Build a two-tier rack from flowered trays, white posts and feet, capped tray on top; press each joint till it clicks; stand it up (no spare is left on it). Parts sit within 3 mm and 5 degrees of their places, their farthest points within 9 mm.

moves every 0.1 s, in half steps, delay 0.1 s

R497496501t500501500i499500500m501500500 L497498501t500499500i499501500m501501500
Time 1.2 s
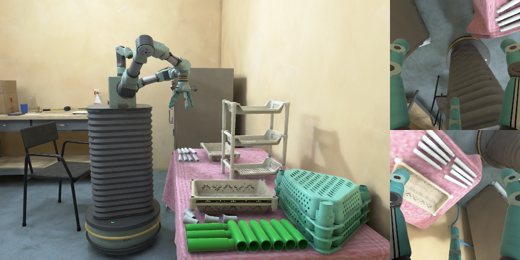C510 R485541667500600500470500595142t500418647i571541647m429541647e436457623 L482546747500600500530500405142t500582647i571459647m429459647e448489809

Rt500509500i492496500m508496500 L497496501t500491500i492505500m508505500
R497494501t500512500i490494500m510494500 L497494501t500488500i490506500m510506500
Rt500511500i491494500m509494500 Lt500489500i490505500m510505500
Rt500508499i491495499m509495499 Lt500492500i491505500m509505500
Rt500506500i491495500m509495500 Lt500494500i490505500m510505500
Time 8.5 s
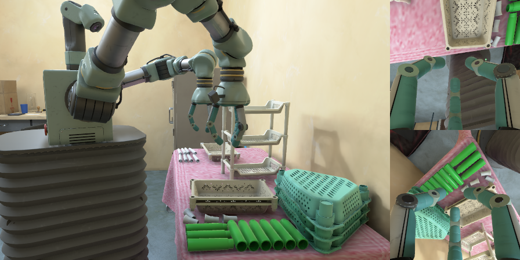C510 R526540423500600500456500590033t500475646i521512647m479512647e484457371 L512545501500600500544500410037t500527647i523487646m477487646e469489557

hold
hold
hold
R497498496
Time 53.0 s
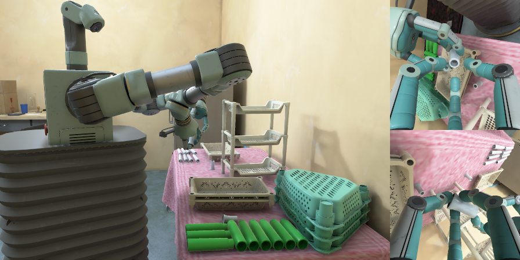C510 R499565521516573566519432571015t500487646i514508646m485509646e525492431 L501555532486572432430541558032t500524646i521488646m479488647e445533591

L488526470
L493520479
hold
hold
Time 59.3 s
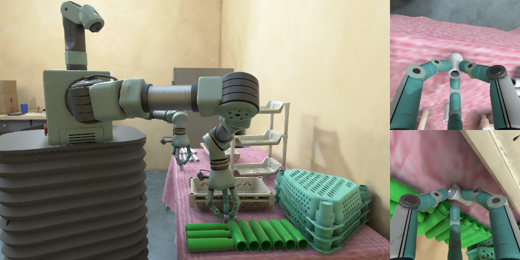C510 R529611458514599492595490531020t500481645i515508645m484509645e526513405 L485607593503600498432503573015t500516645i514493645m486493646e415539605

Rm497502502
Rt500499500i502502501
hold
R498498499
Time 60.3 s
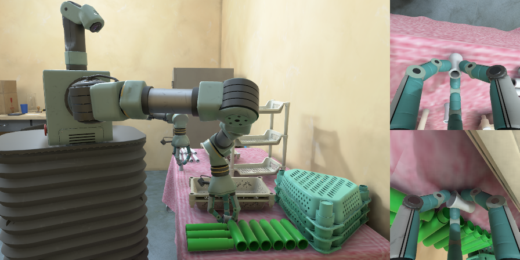C510 R529614458513599492594490531019t500483645i516509646m484508646e526515405 L485607593503600499432503573015t500516645i514493645m486493646e415539605

Rm510495495
Rt500504499m510497496
Rt500503499i494497497m506497497
Ri497498499m503498499 Li492504496m509506495
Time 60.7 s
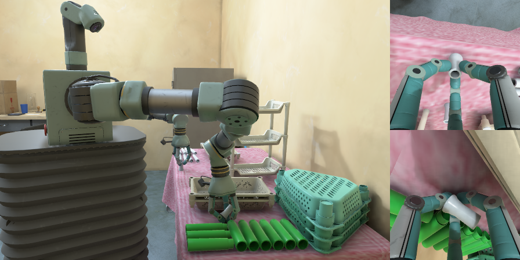C510 R529614458513599492594490531003t500489643i508504642m494504642e527515405 L485607593503600498432503573015t500516645i514493645m486493646e415539605

Rt500501500i499500500m501499500
Rt500497502i503502503m496502503
Rm497502503
Ri502502502
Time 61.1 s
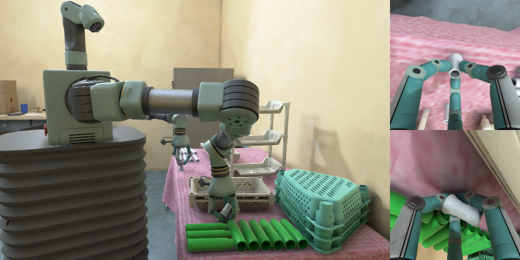C510 R529614458514599492594490531004t500489643i509505643m492504643e527515405 L485607593503600499432503573015t500516645i514493645m486493646e415539605

Rt500499501i499500500m501500500
Rt500500501i497499499m503499499
Rt500501501i497498499m503498498
R498498499t500497501i501500500m499500500
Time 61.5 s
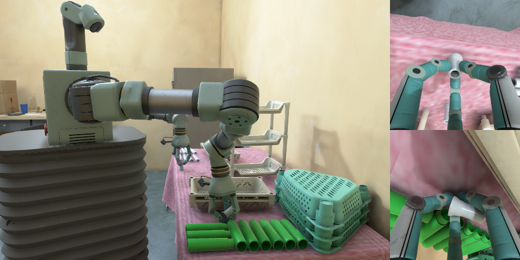C510 R529614458513599492594490531004t500490644i509505644m492505644e527515405 L485607593503600498432503573015t500516645i514493645m486493646e415539605

R498496499t500490502i508505502m491505502
R498494499t500485503i513508503m486508503
Rt500486503i512507503m487508503
R496494498t500488502m492505501
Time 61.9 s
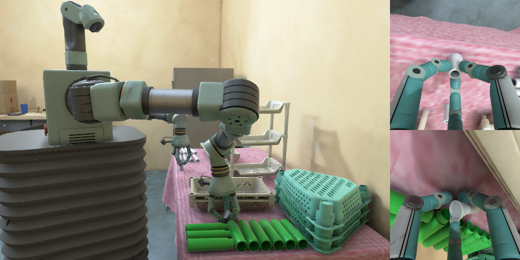C510 R529614458514599492594490531021t500482645i516510646m484509646e527514405 L485607593503600498432503573015t500516645i514493645m486493646e415539605

Rt500490502
R498496499t500492502
Rt500494501
hold
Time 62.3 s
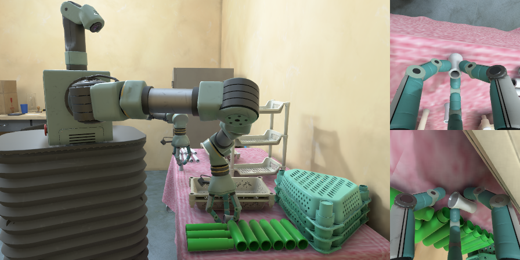C510 R529613458513599492595490531036t500472647i521512647m478512646e526514405 L485607593503600498432503573015t500516645i514493645m486493646e415539605

Rt500497501
hold
Rt500500501
hold
Rt500501501
R501500498500500504500t500505500i497498500m503498500
R504500497499500515500t500506499
R508500497499500524500t500504498i495497498m503498499
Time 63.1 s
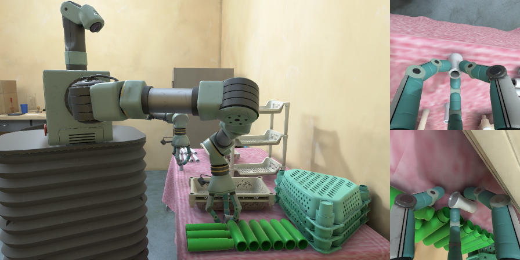C510 R529613458510599491595493531031t500475647i520511647m480511646e526514405 L485607593503600498432503573015t500516645i514493645m486493646e415539605

R510500498500500531500t500507497i491495496m508496497
R507498499501500530500t500509497i488493495m511494495
Rt500500501i502501501m499501501
Rt500497501i500502500m500501500
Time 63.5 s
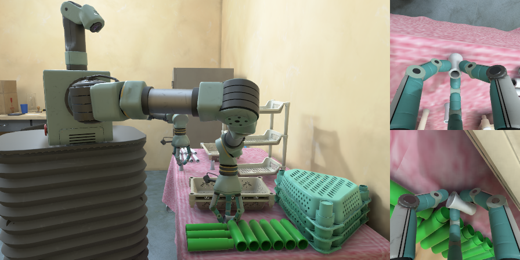C510 R530613457494599491595508531019t500482645i515507645m483508645e526515405 L485607593503600498432503573015t500516645i514493645m486493646e415539605

Rt500496502i504505502m498503502
Ri503504502
hold
Rt500501500i499500500m501500500
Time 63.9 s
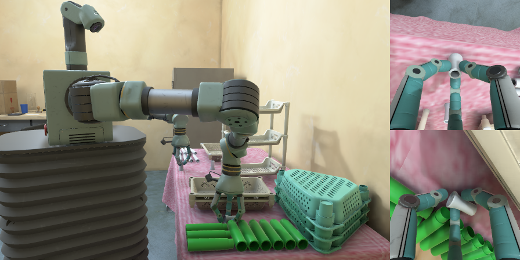C510 R530613457493599491595509531027t500478646i518511647m481511647e526515405 L485607593503600498432503573015t500516645i514493645m486493646e415539605

Rt500509500i492495500m509495500
R501500498t500502500i497498499m504498499
Rt500505498i493496497m507496497
Rt500505496i490495494m510495493
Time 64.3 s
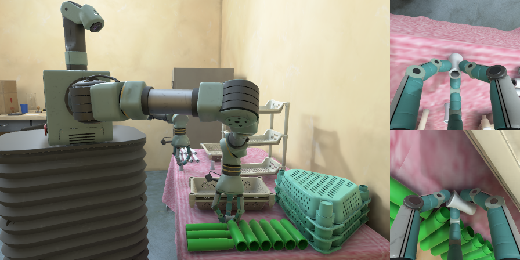C510 R530613457493599492595509531020t500483647i516509647m484509647e526515405 L485607593503600498432503573015t500516645i514493645m486493646e415539605

R498500499i490495494m510495494
hold
hold
Ri491496496
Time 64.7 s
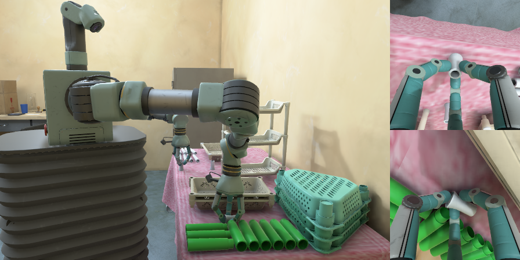C510 R530614457493599491595509531017t500484645i515508645m485507645e526515405 L485607593503600498432503573015t500516645i514493645m486493646e415539605

Rm509497496
hold
R498492499t500507497i487494494m512495494 Lt500495498i495502498m506504497
R498472499t500511495i482491490m517491491 L498500499t500499500i499501500m501501500
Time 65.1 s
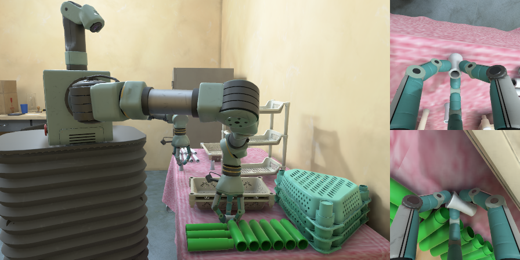C510 R530614457493599491595509531017t500484645i515508645m485508645e526515405 L485607593503600498432503573015t500516645i514493645m486493646e415539605

R499450502m517491490 Lt500501500i501500500m499499500
R500430504 Lt500502500i502499500m498499500
R495416511504494500500t500507497i490495494m510495494 Lt500504500i503498500m497498500
R484402528518480496500t500492505i508506506m492506506 L498500499t500506500i505497500m495497500
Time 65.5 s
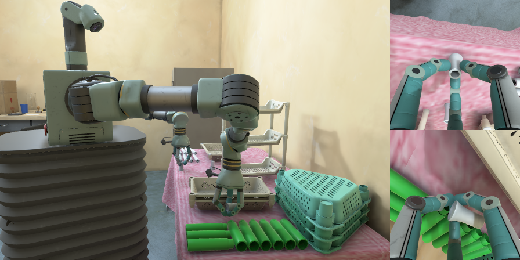C510 R530604458494599492594509532000t500491642i506502641m494502641e526509403 L485608593503600498432503573020t500518646i516492646m484491646e415539605

R473392545530464493500t500496505i505504506m495504506 L498494499t500507500i506496500m494496500
R466398555535458488500t500497504i503503505m497503505 L498480499
R474430538524470492500t500503501i500500502 L498478499t500503501i503497501
Rt500505498i494497497m506497497
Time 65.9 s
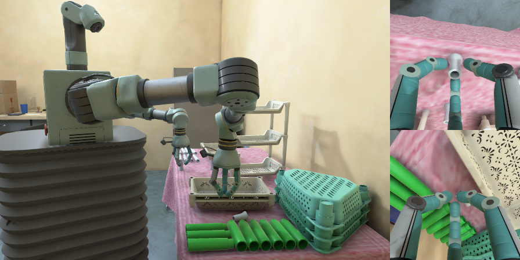C510 R526587467499600508586497551008t500487647i510506647m490506647e523501397 L485606593503600499432503573034t500525646i521488646m478488646e414538606

Rt500502500i499499500m501499500
hold
hold
R509504496498526499500t500491500i508505500m492505500
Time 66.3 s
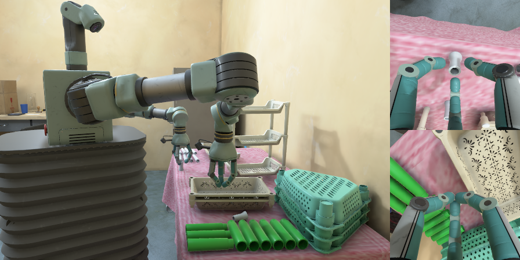C510 R526586467499600510585496552005t500489647i509505646m491505647e523501397 L485605593503600498432503573035t500526647i522487647m478488646e415538606

R520512492498552499500t500487500i511507500m489506500
R530518488498572499500t500489500i510506500m490506500
R535520488498576499500
R535520488499578497500
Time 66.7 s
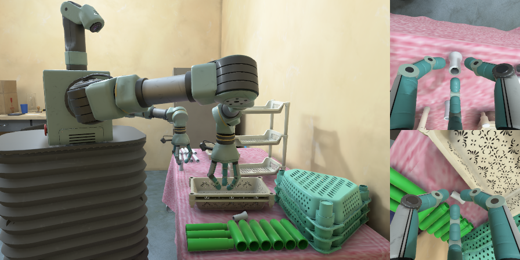C510 R530589466502600508598496520028t500477647i519511646m481511646e523504396 L485605593503600499432503573035t500526647i522487647m478488646e414538606

R535520488499578497500
R533520487502578496500
R533520487502578496500
R535522488502578496500
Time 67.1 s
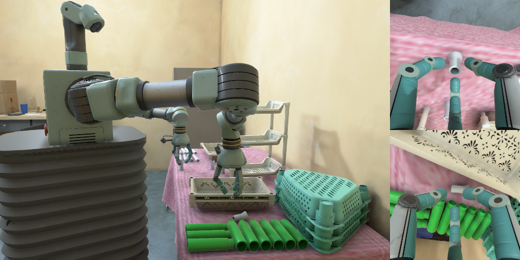C510 R536593464507600506597495474030t500477647i520512646m480512647e524508396 L485605593503600498432503573035t500526647i522487647m478488646e414538606

R537526489504576496500
R530530490504564497500
R521532493504550497500
R511522496502530496500
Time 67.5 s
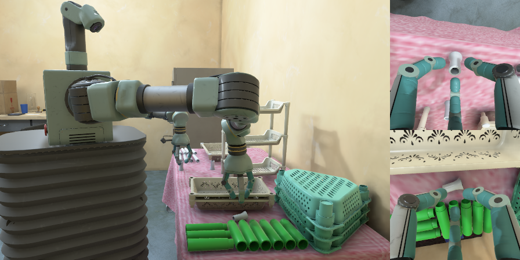C510 R542598463510599504581494442030t500477647i520512646m480512647e524513396 L485605593503600498432503573035t500526647i522487647m478488646e414538606

hold
R498500499501504498500
hold
hold
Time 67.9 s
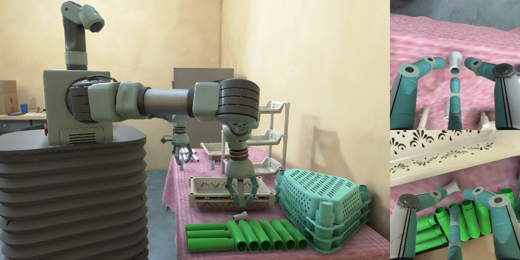C510 R543600462512599504575494434030t500477647i520512646m480512647e524514396 L485605593503600498432503573035t500526647i522487647m478488646e414538606

hold
R503516499
R504536500499500502500
R504550500
R504552500
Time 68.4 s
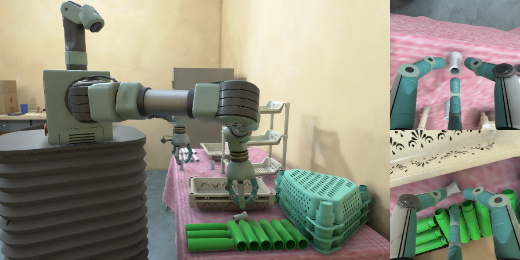C510 R543604462511599504575494434030t500477647i520512646m480512647e525517397 L485605593503600499432503573035t500526647i522487647m478488646e414538606

R504546500
R504538500
R500522500
hold
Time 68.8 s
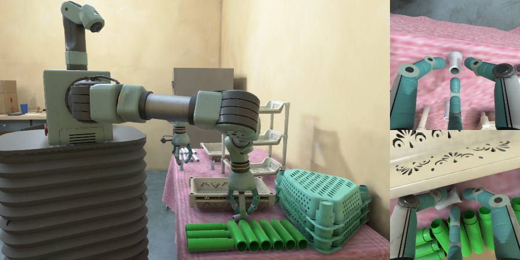C510 R544612463511599503575494434030t500477647i520512646m480512647e525521399 L485605593503600498432503573035t500526647i522487647m478488646e414538606

R498500499
R498498499
hold
hold
R498506499t500509500i493496500m507496500
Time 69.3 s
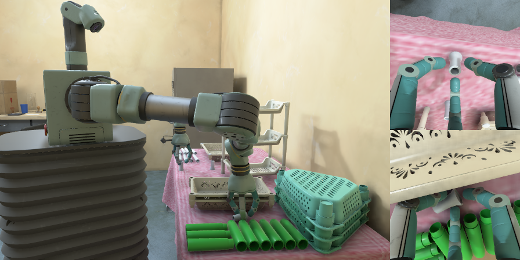C510 R544612463511599504575494434030t500477647i520512646m480512647e525522399 L485605593503600498432503573035t500526647i522487647m478488646e414538606

R498512499t500512500i490494500m510494500
R498512499t500509500i492495500m508495500
Rt500501498i497498498m504497498
Rt500504496i495497495m508494494
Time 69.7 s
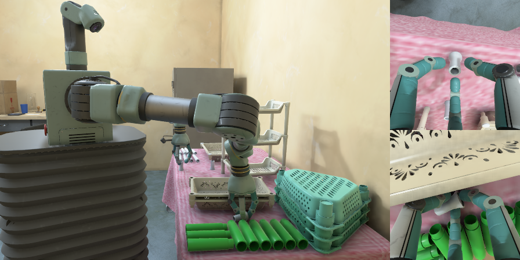C510 R544613463511599504575494434018t500484648i514508648m484510648e525522399 L485605593503600499432503573035t500526647i522487647m478488646e414538606

Rt500507495i492496494m510493493
R500506500
Rt500506498i493496497m507495497
Ri497498499
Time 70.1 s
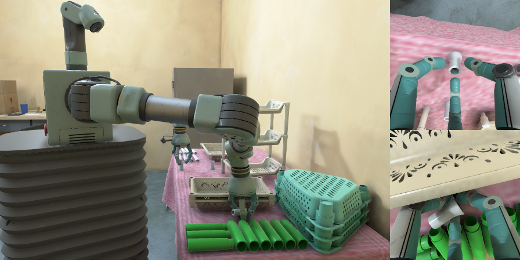C510 R545615463511599504575494434001t500490643i507504642m493504642e525523400 L485605593503600498432503573035t500526647i522487647m478488646e415538606

hold
Rt500502500i497498499m503499499
hold
Rm504499499
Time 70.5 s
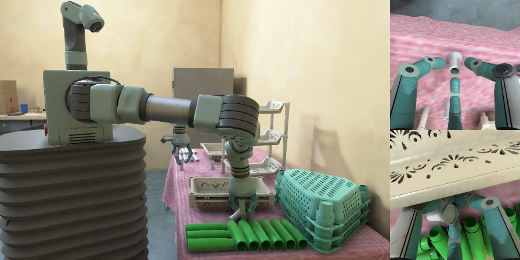C510 R544614463511599504575494434000t500491643i507504643m493503642e525523400 L485605593503600498432503573035t500526647i522487647m478488646e414538606

Rt500503499i496498498
Rm504498498
Rt500502500i497498499m503499499
R499496497t500496501i503502501m497502501
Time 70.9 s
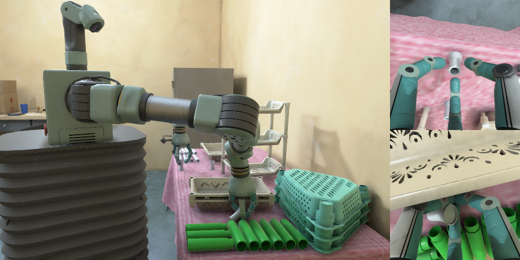C510 R544614463511599504575494434000t500491643i507504643m494503643e525523400 L485605593503600498432503573035t500526647i522487647m478488646e414538606

Rt500488503i510506503m490506503
R498496499t500485503i514508504m486508504
R496496498t500485503i511507503
Rt500487502m492505502
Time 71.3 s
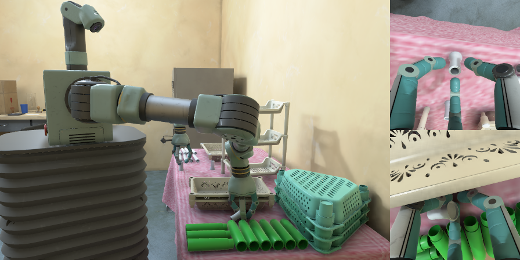C510 R545614463511599504575494434024t500480645i518510646m484509646e525522399 L485605593503600499432503573035t500526647i522487647m478488646e415538606

R495498497t500490502i503502500m493504501
Rm494504501
R495498497m495503501
R495498497t500499500i498498499m501499500
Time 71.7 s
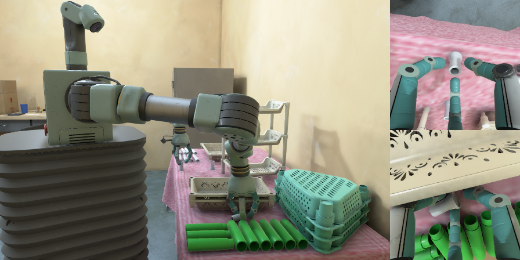C510 R544613463511599504575494434034t500474646i521512647m479512646e525522399 L485605593503600498432503573035t500526647i522487647m478488646e414538606

R493492496t500505499i493496498m507496498
R493482496t500509497i489494495m512493495
R492468498t500509497m511494495
R492458498t500498501i505503502m496503502
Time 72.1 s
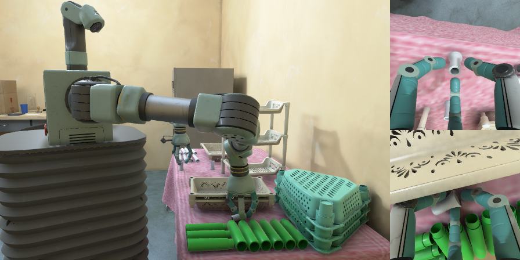C510 R543612462511599504575494434020t500479645i513508644m486509644e525521398 L485605593503600498432503573035t500526647i522487647m478488646e414538606

R492458498t500496502i509505504m492504503
R495470497t500496503i510505504m491504504
Rt500498501i504502501m496502501
Rm499500500
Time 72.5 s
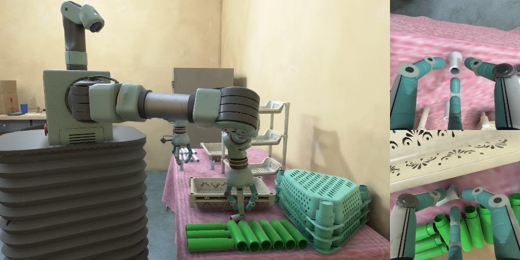C510 R542606462511599504575494434034t500475647i521512647m478513647e524518397 L485605593503600499432503573035t500526647i522487647m478488646e414538606

Rt500501500
Rt500501500
R498498499
R496508500501500498500
R493522501
R493532501
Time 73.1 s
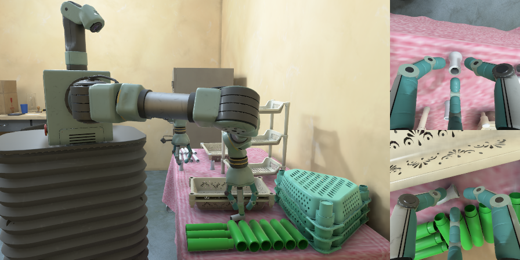C510 R542607462511599504575494434032t500476647i521512646m479512647e524519397 L485605593503600498432503573035t500526647i522487647m478488646e414538606

R496534500
R498522499
R498512499
R498502499
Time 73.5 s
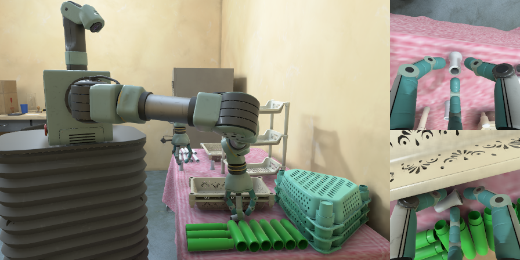C510 R542612462511599504575494434032t500476647i521512646m479512647e525522398 L485605593503600498432503573035t500526647i522487647m478488646e414538606

hold
hold
Rt500508500i494497500m506497500
Rt500513500i490494500m510494500
Ri490494500m510494500
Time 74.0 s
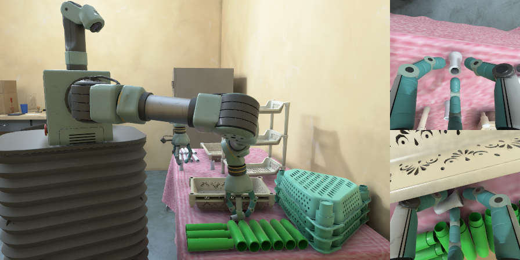C510 R542613463512599504575494434020t500483648i515509647m483510648e525522398 L485605593503600498432503573035t500526647i522487647m478488646e414538606

R499498497t500502499i498499499m502499499
Rt500504496i497499497m505496496
Rt500508495i493496495m509493493
Rm510493494
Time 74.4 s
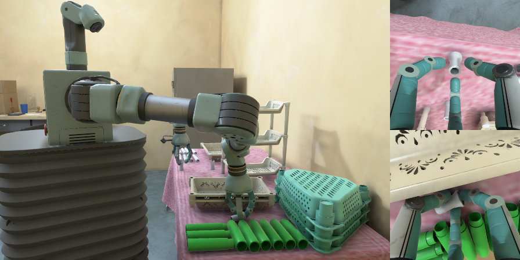C510 R542613462511599504575494434018t500484647i514508646m484510646e525522398 L485605593503600498432503573035t500526647i522487647m478488646e414538606

Rm509493495
Rt500506497i496498498m507494496
hold
hold
hold
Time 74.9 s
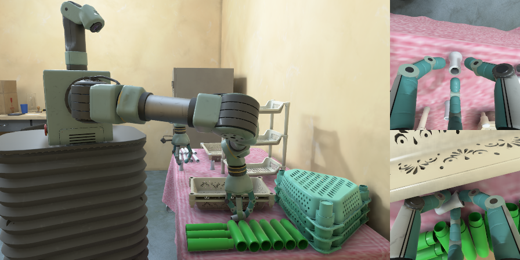C510 R542613462512599504575494434019t500484646i514508646m484510646e525522398 L485605593503600498432503573035t500526647i522487647m478488646e414538606

R498480499 L498480499
R496460500m506493497 L498462495498502499500
R494440499e501462498 L508448470492516494500
R492432498 L519444440483532489500
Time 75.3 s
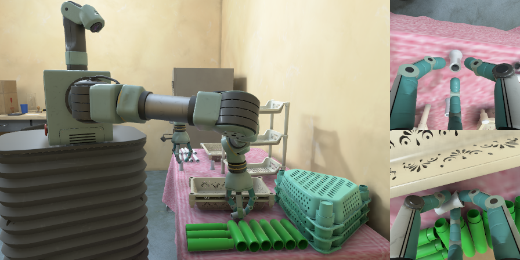C510 R541606462512599504575494434019t500484646i514508646m484510646e524519397 L486600591504600496436506576035t500526647i522487647m478488646e414535606

R493422501 L528444411476550481500
R490420506502504501500 L537444395471558477500
R481428529512522508500 L538444387471564472500
R471442550524544519500 L540442384471564468500
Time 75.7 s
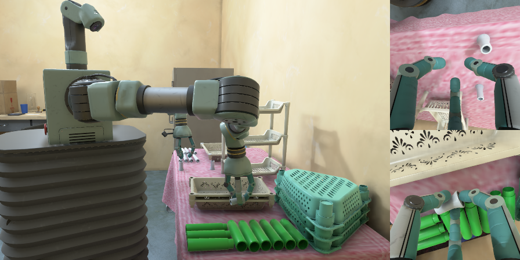C510 R539594465510599507570498429019t500484646i514508645m483510646e524511395 L493590573513597477467526591035t500526647i522487647m478488646e417535606

R463458571531560527500 L537442385473562464500
R460466581533566532500 L538444383474560462500
R457472586533566537500i496499499m507492496 L537444385476558459500
R457476586531564540500t500507497i495498498m508492495 L538444383476558454500
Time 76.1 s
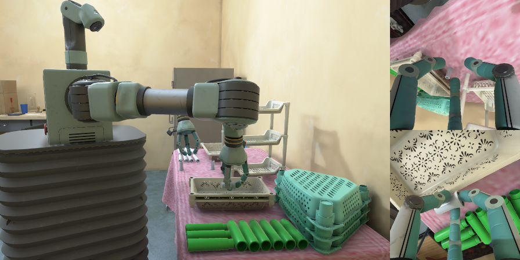C510 R533588479497597525537524410019t500484646i514509646m483509646e524515396 L500581553522588457508542590035t500526647i522487647m478488646e421537603

R456480588528564543500t500508496i494497497m509491494 L537444385478556451500
R456484588526562546500t500509496i493496497m511491494 L537448385480552450500
R455486590523560547500i494496497 L537462395483544454500
R455488590522560551500m510491494e504550533 L532478409487534462500
